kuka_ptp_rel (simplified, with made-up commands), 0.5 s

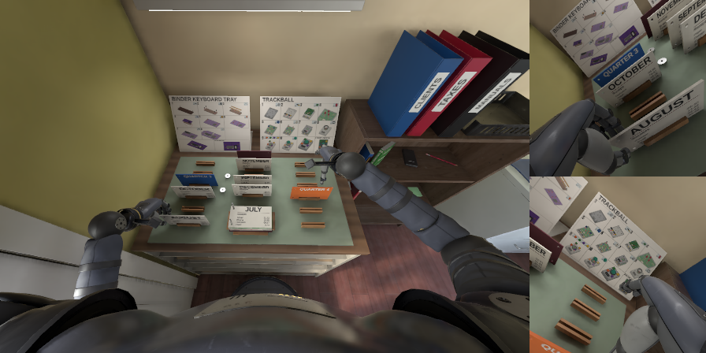R joints 29 44 -44 112 16 -69 52, 559 -216 174, 17 0 -99, 99 -1 17, 96, tips 15 -19 119, 21 111 122, 4 113 122, -12 114 118, -28 111 98. L joints -20 20 22 118 34 -68 -9, 386 376 83, 0 -4 -100, -100 1 0, 22, tips 15 -27 124, 21 -64 125, 4 -65 125, -12 -65 121, -27 -67 109. Torso joints 865. Base. Head 0 54. Camera 123 0 716, 58 0 -81, 0 -100 0

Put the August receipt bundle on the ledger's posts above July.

R: PTP_REL {A1 0.03, A2 -0.05, A3 -0.03, A4 0.00, A5 -0.03, A6 -0.06, A7 0.00}
L: PTP_REL {A1 0.01, A2 0.02, A3 0.03, A4 -0.06, A5 0.06, A6 0.02, A7 -0.04}
L: GRIP(11.5)
L: SET_thumb({thumb_x 0.0, thumb_y -5.1, thumb_z -0.7})
L: SET_index({index_x -0.5, index_y 5.8, index_z -0.4})
L: SET_middle({middle_x 0.0, middle_y 4.7, middle_z -0.2})
L: SET_ring({ring_x 0.0, ring_y 4.9, ring_z 0.0})
L: SET_little({little_x 0.0, little_y 4.9, little_z 0.0})
